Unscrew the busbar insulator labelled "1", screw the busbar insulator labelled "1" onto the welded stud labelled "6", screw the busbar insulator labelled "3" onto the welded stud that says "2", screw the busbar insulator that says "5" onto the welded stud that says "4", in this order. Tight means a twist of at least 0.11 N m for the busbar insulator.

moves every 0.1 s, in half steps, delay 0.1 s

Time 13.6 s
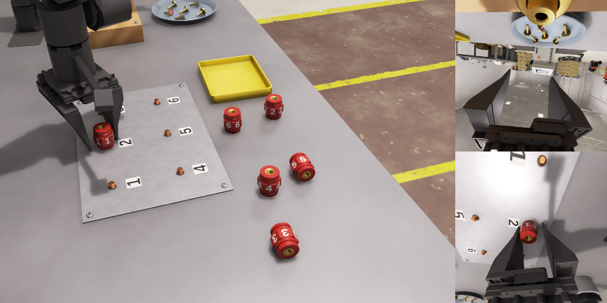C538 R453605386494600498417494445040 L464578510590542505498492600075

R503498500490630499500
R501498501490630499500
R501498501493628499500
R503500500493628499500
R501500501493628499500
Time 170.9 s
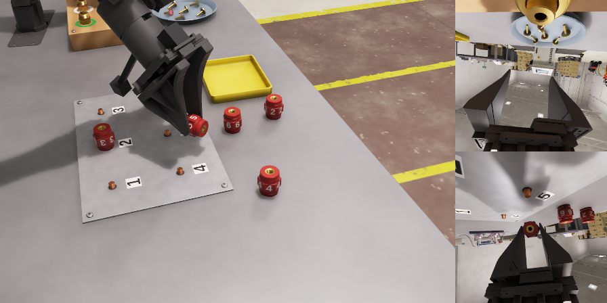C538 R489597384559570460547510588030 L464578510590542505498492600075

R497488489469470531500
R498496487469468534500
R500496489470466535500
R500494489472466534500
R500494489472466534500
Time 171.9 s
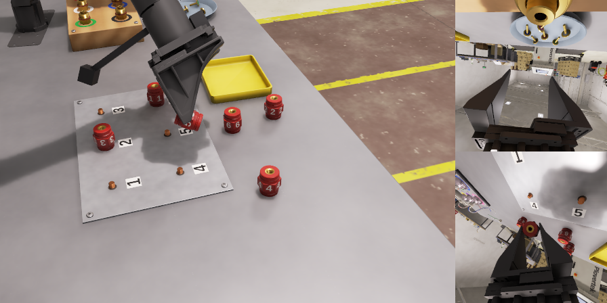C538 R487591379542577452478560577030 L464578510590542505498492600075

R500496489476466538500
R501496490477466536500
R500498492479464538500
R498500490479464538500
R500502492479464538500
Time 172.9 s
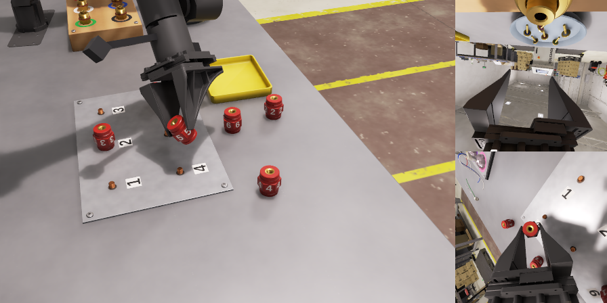C538 R485591373523578442412542521030 L464578510590542505498492600075

R494502492483466545500
R493504490482466546500
R494504492483466545500
R494508492486468542500
R494522492487474534500
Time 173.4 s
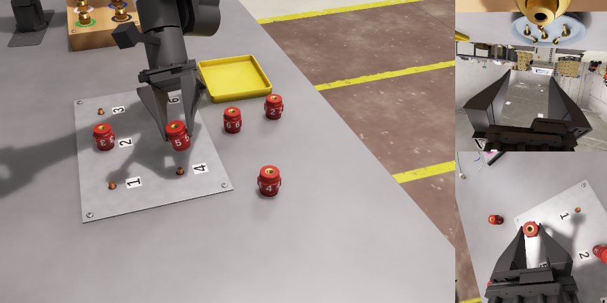C538 R484591370513576436401510491030 L464578510590542505498492600075

R493536493491482524500
R493538496494490516500
R494532497498494509500
R496520499
hold
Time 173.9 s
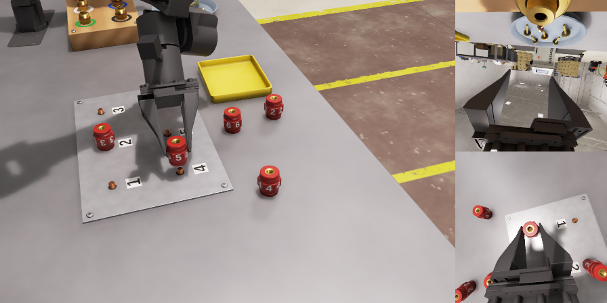C538 R484597369509575434403492478030 L464578510590542505498492600075

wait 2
R499508499
R500512497
R500516497
R500518497497498503500
R499520499
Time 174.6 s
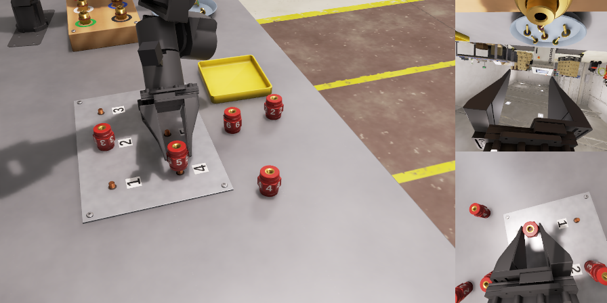C538 R484599369509575434403492477030 L464578510590542505498492600075

R499518499
R498516496
R500516497
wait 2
R499512499
R497506497497498503521
R498506496
hold
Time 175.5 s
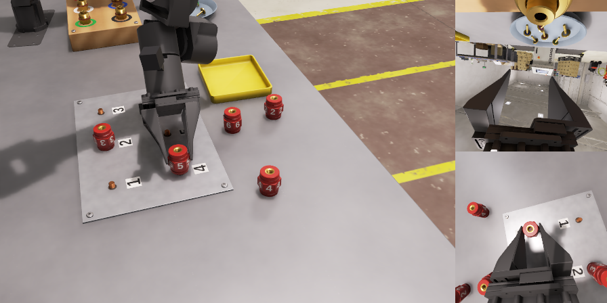C538 R484600369510574434403492477035 L464578510590542505498492600075

hold
R499504499500500503500
R499502499510498509500
R500500500522494517500
R500500500536486525500
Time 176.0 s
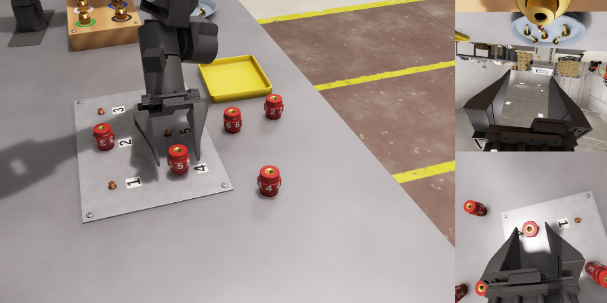C538 R484601369507577437404488476051 L464578510590542505498492600075

R499500504548480531500
R499502507555474532500
R499504510558468526500
R498506509559464516500
R499504510557462509500
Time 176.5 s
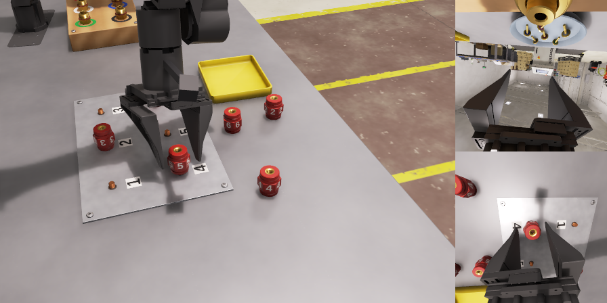C538 R483602370494596473415481450051 L464578510590542505498492600075

R502502507547466502500
R502500504534474499500
R499498501521486498500
hold
hold
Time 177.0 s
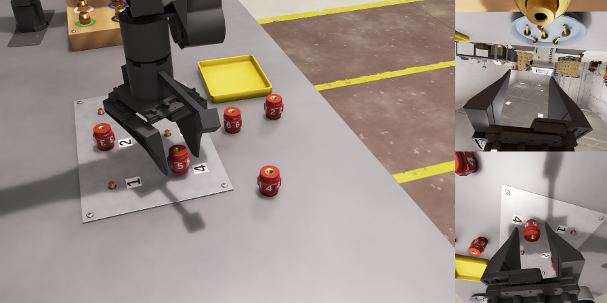C538 R484603371495600502428497430051 L464578510590542505498492600075

hold
R500502500501502499500
R497504500501504499472
hold
hold
R500500500
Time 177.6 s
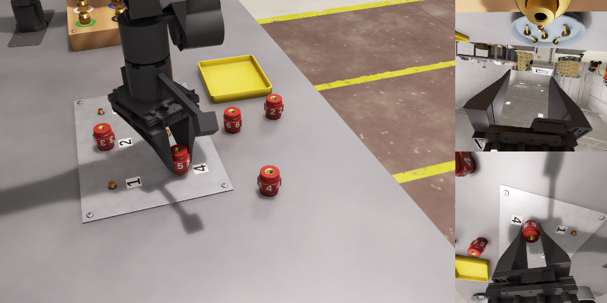C538 R483603371495600502427498431027 L464578510590542505498492600075

hold
R499500501501502499495
hold
R500500500
hold
R500500503500506500500
R503502503499534501500
R504502501496568502500
R504502501494598503500
R503502500494612503500
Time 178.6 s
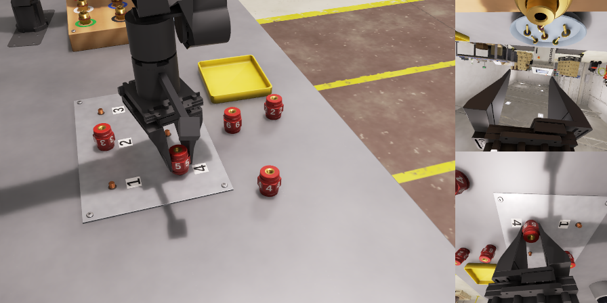C538 R483603371495600502410496456027 L464578510590542505498492600075

R501502501493616505500
R501504501493618505500
R501502501494618503500
R503502503494618503500
R503502503494618503500
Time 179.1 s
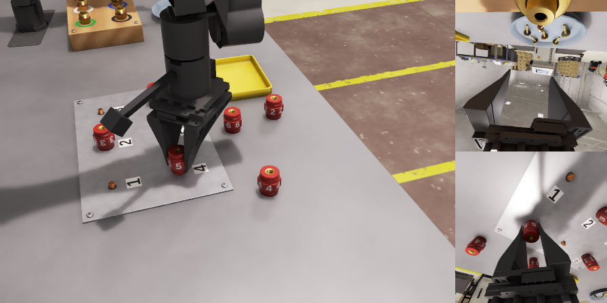C538 R483603371495600502415494552027 L464578510590542505498492600075

R503502503494620503500
R503502503496618502500
R503502503496618502500
R501500501497618503500
R501496501496620502500
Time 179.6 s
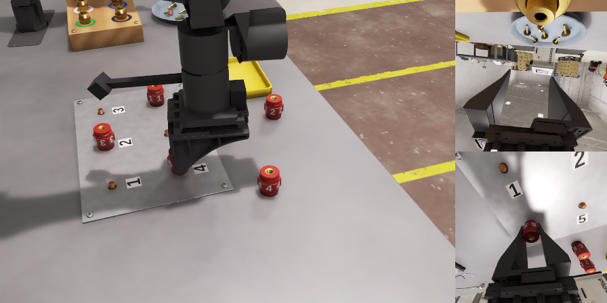C538 R483602371495600502499498600027 L464578510590542505498492600075

R501496501497620500500
R501496501497620500500
R501498501497618500500
R503498500496620502500
R503498500496620502500
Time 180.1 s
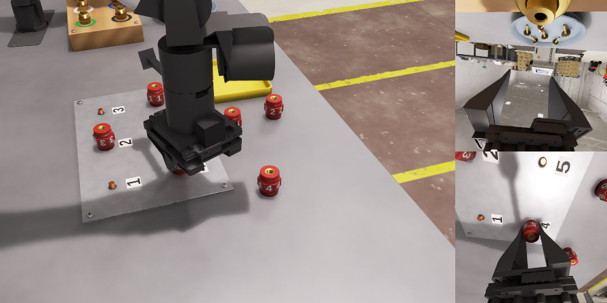C538 R483602372496600503585502553027 L464578510590542505498492600075

R501498501496616502500
R501498501496608502500
R501498501497594503500
R501496499499558501500
R501496499500526500516
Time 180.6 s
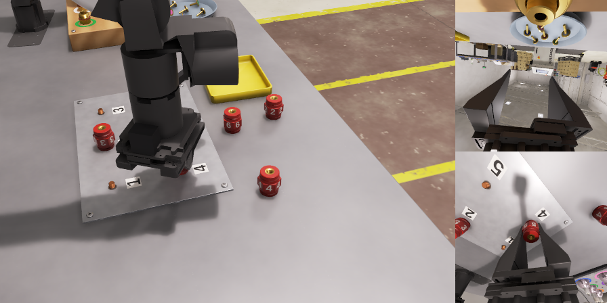C538 R483603372495600503595505469027 L464578510590542505498492600075

hold
hold
hold
R501496501501498499500
R503496500503466497500
R503498500506428497500
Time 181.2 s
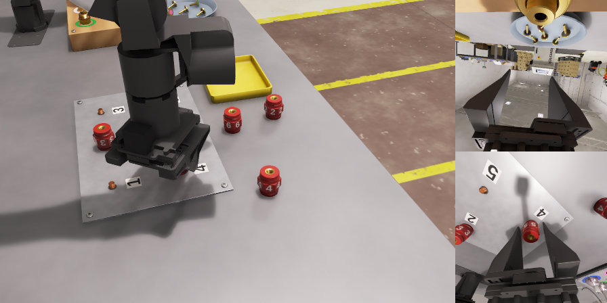C538 R483603372495600503593506465043 L464578510590542505498492600075

R506500497506398497500
R503502497506382497500
R501502499506372497500
R500502497507372498500
R500502500506370497500
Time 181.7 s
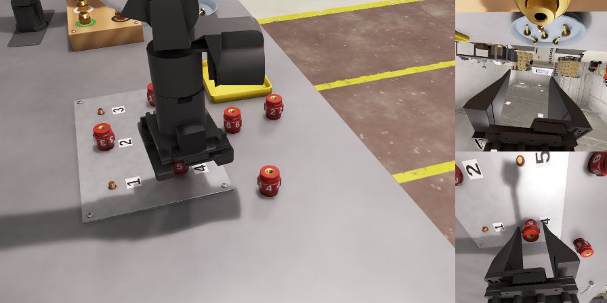C538 R483603372495600503589503546043 L464578510590542505498492600075

R501502501506372497500
R504502501506372497500
R506502500507372498500
R503502500506372497500
R503502500506372497500
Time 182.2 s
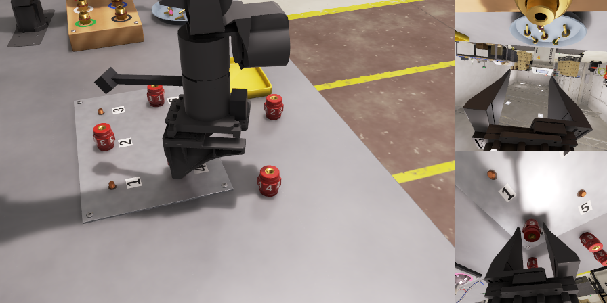C538 R483603371495600503498497600043 L464578510590542505498492600075

R501500501506370497500
R500498500507372495500
R499498501505372494500
R500496503507372493500
R502496504507372495500
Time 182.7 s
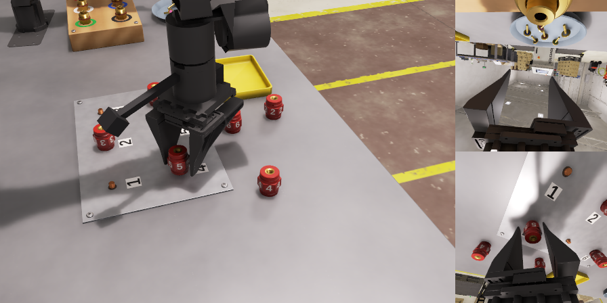C538 R483603371494600502410494543043 L464578510590542505498492600075

R502496504507374495500
R499500504507384495500
R497500503506402497500
R497498503503438497500
R499498504503474497480
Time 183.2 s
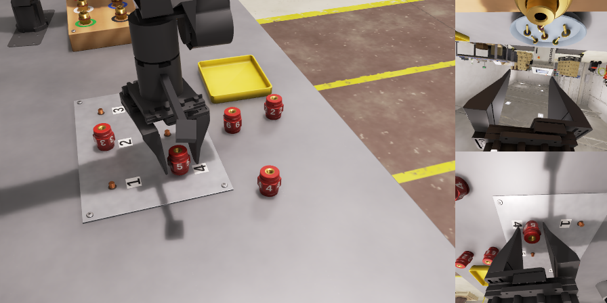C538 R484604371495600502415497447043 L464578510590542505498492600075

R499498501501494499500
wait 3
R503498503501498499495
hold
hold
R503500503499536499500
R504502504496576502500
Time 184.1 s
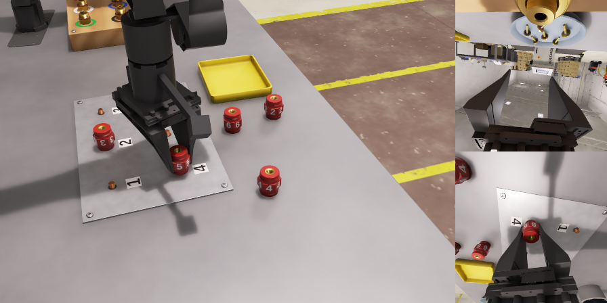C538 R483604371494600502422497438027 L464578510590542505498492600075

R503502503494608503500
R501500501493620505500
R501502501492626503500
R503502503492626503500
R503502503494628503500
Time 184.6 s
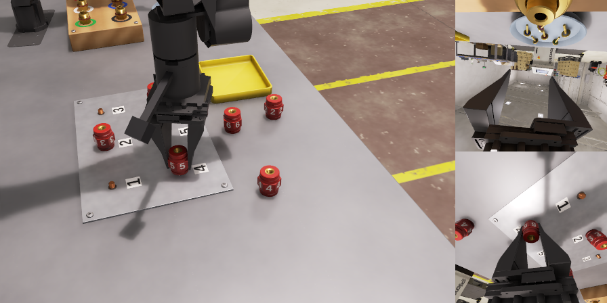C538 R483603371494600501402494519027 L464578510590542505498492600075

R502502504496628502500
R503502503494628503500
R503502503494628503500
R502500504496628502500
R500498503496628502500
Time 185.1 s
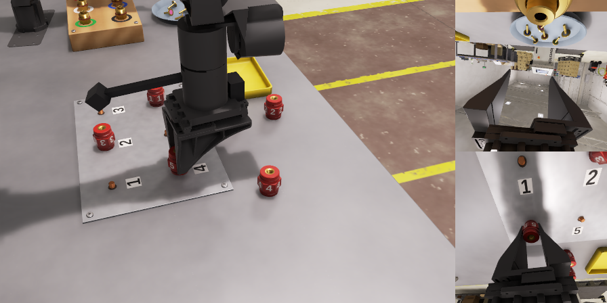C538 R483603371494600502473497596027 L464578510590542505498492600075

R500496503497628500500
R500496503497630500500
R501496501496630502500
R501498501496628502500
R501498501496630502500
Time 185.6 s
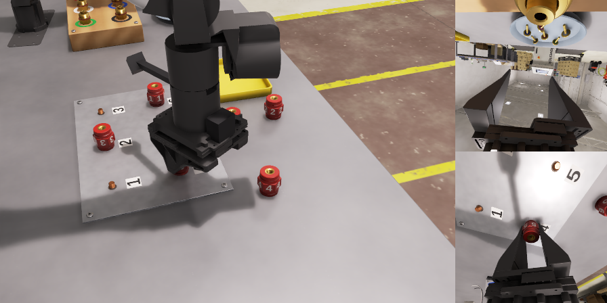C538 R483603372495600503573502568027 L464578510590542505498492600075

R501500501496628502500
R500498500496616502500
R500498500497600503500
R500498500499564501500
R500496500500528500516
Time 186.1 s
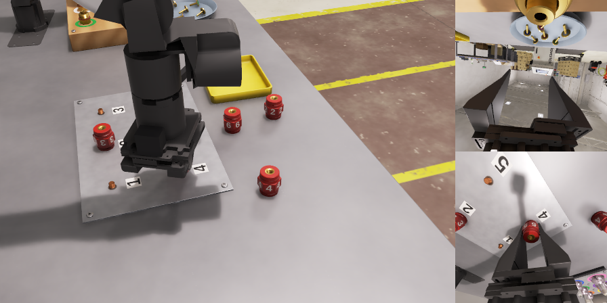C538 R483603372496600503597505475027 L464578510590542505498492600075

hold
hold
hold
R500496500501496499500
R500498500501466499500
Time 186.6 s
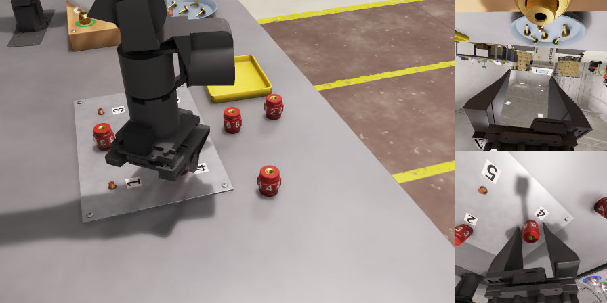C538 R483603372495600503593505464043 L464578510590542505498492600075

R503498500504428498500
R506500497507398498500
R503500497507382498500
R499500499506374497500
R501500499506372497500
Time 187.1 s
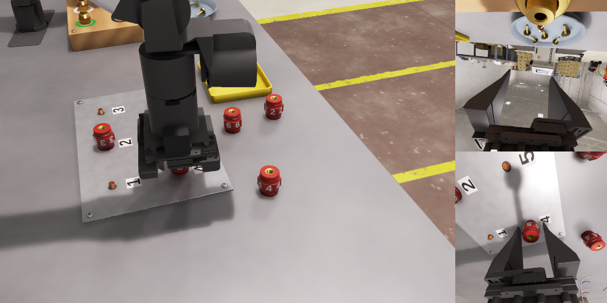C538 R483603372495600503596504527043 L464578510590542505498492600075

R501502501506370497500
R501504501507372498500
R501504499507372498500
R504504498506372497500
R503502500506370497500
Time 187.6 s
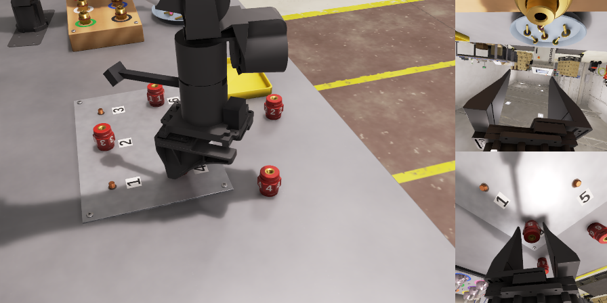C538 R483603371494600503520498598043 L464578510590542505498492600075

R501500501506372497500
R503500500506372497500
R503498500507372495500
R500496500507372495500
R500494503507370495500
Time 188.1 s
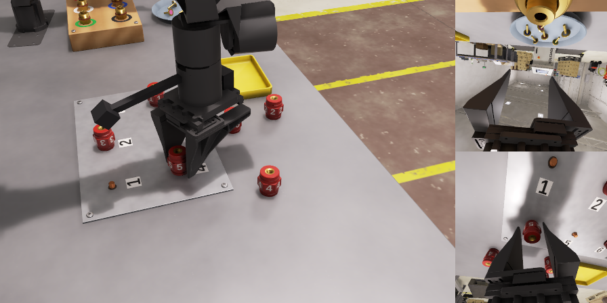C538 R483604371494600502422494562043 L464578510590542505498492600075

R502496504507372495500
R500498503507374495500
R499498501507386495500
R499498501507402495500
R500496503504438496500
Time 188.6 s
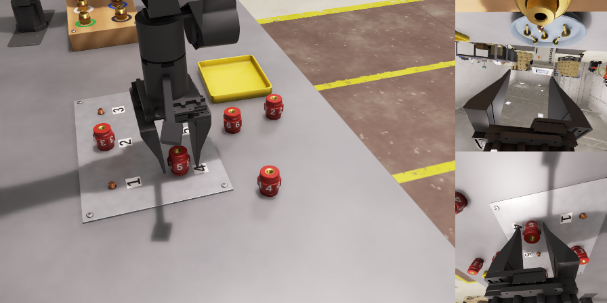C538 R483604371494600502408496461043 L464578510590542505498492600075

R499496501501474499480
R500498500
hold
R501498501
hold
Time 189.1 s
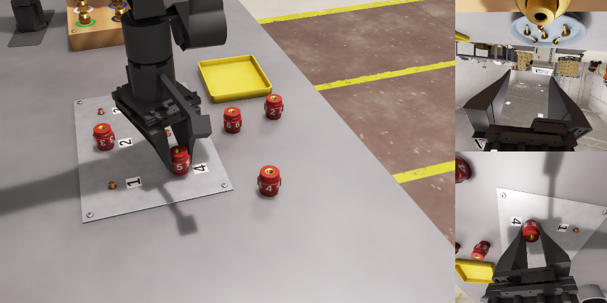C538 R483604371494600502422497437027 L464578510590542505498492600075

R503498500500500497495
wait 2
R503500500499536499500
R504502501496576502500
R503502500493608502500
R501502499492620503500
R501502499492626503500
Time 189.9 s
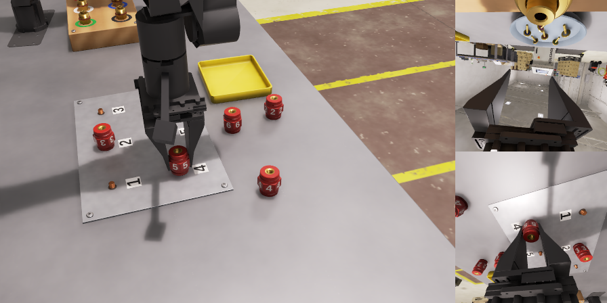C538 R483603371495600502401495486027 L464578510590542505498492600075

R501502501493628505500
R501502501494630503500
R501502501494630503500
R501502501494628503500
R501502501494628503500
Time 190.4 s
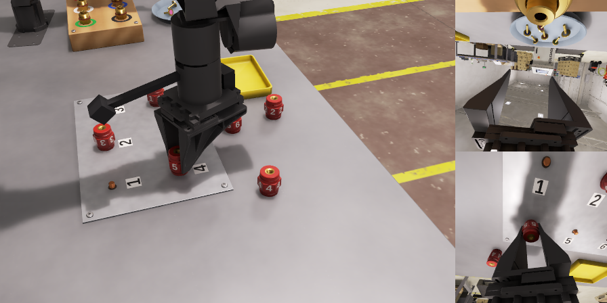C538 R483603371495600502443496582027 L464578510590542505498492600075

R501500501494628503500
R499498501497628503500
R500496503496630502500
R501496501496630502500
R501496501496630502500
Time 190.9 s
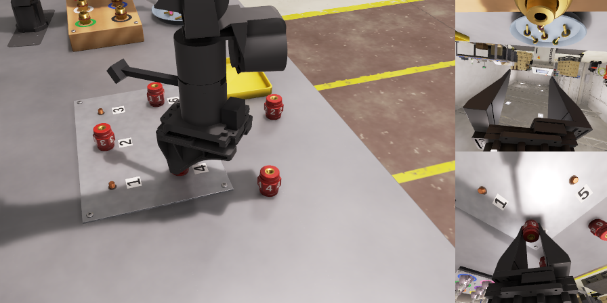C538 R483603371495600502547500588027 L464578510590542505498492600075

R501498501497628500500
R501498501496632502500
R501498501496628502500
R501498501496616502500
R501498501497598500500
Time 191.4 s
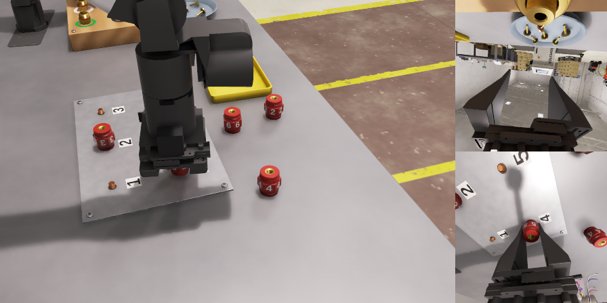C538 R483603372495600503600505499027 L464578510590542505498492600075

R501496499497562500500
R501496499500528500516
hold
hold
hold
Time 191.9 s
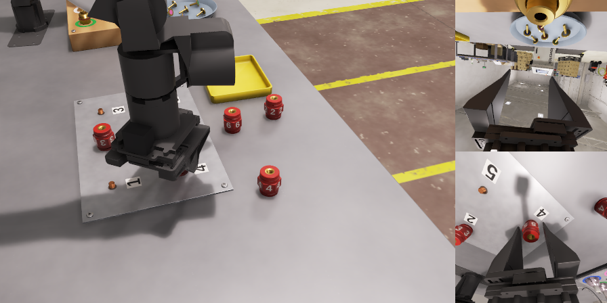C538 R483603372495600503593506464043 L464578510590542505498492600075

R501496501501496499500
R503498500503466497500
R503500500504428498500
R506500500506396497500
R503500500507382498500
R501500499507372498500
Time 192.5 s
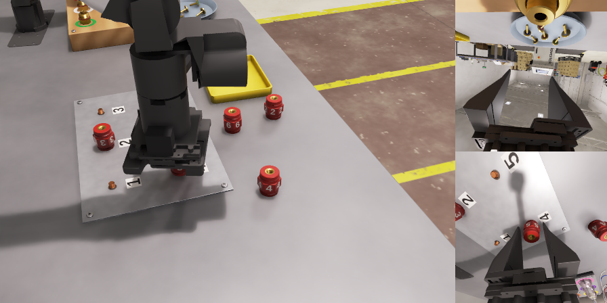C538 R483603372495600503600505505043 L464578510590542505498492600075

R503502497507372498500
R501502499506372497500
R501502501506370497500
R503502500507372498500
R503502500507372498500
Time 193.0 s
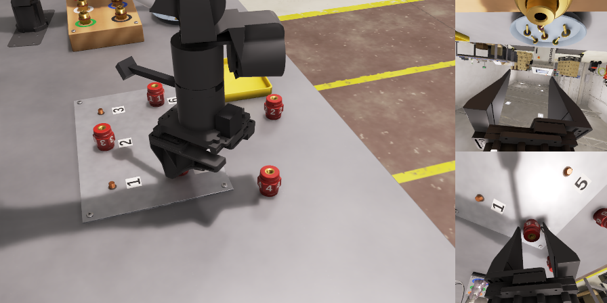C538 R483603372495600503541500591043 L464578510590542505498492600075

R503502500507372498500
R501502501506370497500
R501500501507372495500
R499498501507372495500
R499496501507372495500
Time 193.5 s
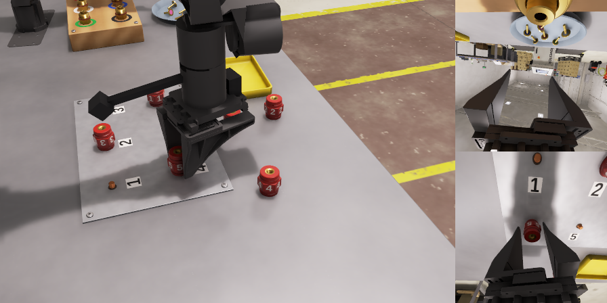C538 R483603371495600502437495577043 L464578510590542505498492600075

R503496503507374495500
R503498503507372495500
R500498503507374495500
R499498504507384495500
R499498504506402497500
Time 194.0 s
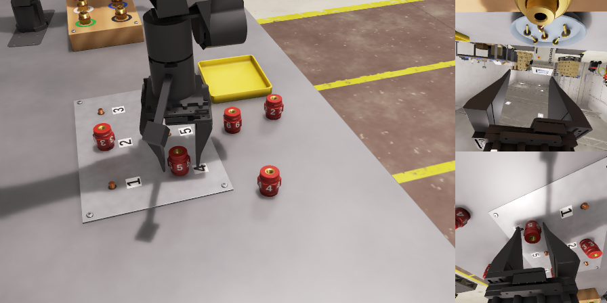C538 R484604371495600502402495478043 L464578510590542505498492600075

R499498504503438497500
R497498503503474497480
hold
hold
hold
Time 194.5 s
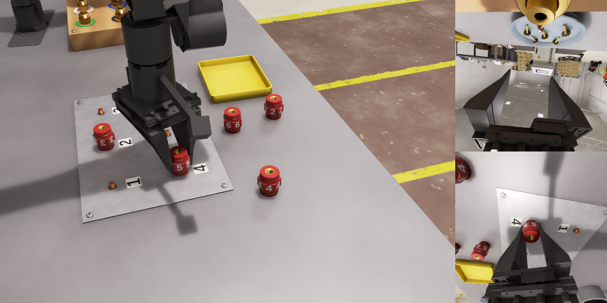C538 R483604371495600502422497438027 L464578510590542505498492600075

hold
R501496501501498499495
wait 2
R501498501497536500500
R501502501496576502500
R503502497493608502500
R503500497492622503500
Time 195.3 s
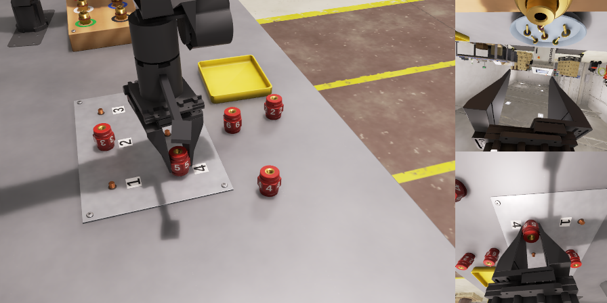C538 R483604371495600502406496466027 L464578510590542505498492600075

R501500499493626505500
R501502499494628503500
R501502499494628503500
R503502500494630503500
R503502500493630505500
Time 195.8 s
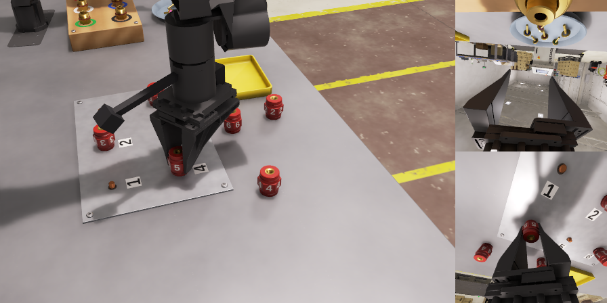C538 R483603371495600502426495567027 L464578510590542505498492600075

R503502500494628503500
R501500501494628503500
R500498500496630502500
R501498501496630502500
R501496501496630499500
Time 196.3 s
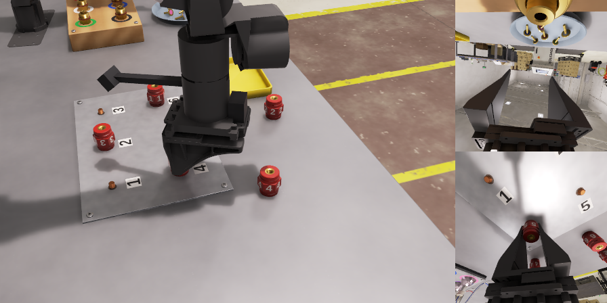C538 R483603371495600502527499596027 L464578510590542505498492600075

R501498501496628499500
R501498501496630502500
R501500501496628502500
R501500501496626502500
R501500501496616502500
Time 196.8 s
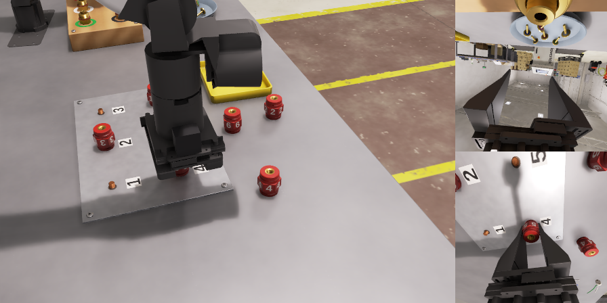C538 R483603372495600503598504519027 L464578510590542505498492600075

R501500501496598502500
R501498499497562500500
R501498499499528499516
hold
hold
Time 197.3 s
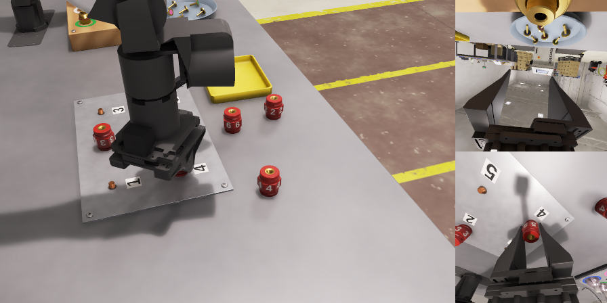C538 R483604372495600503593505464042 L464578510590542505498492600075

hold
R500498500501496499500
R501498499501464499500
R504500498504426498500
R506500497506396497500
R504500496507382498500
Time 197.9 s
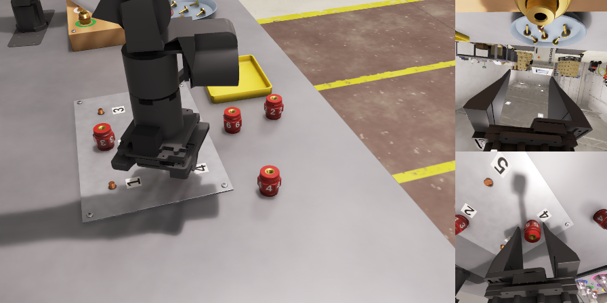C538 R483603372495600503599505487043 L464578510590542505498492600075

R501500499507374498500
R503500500507372498500
R501502501506370497500
R501502501506372497500
R503504500507372498500
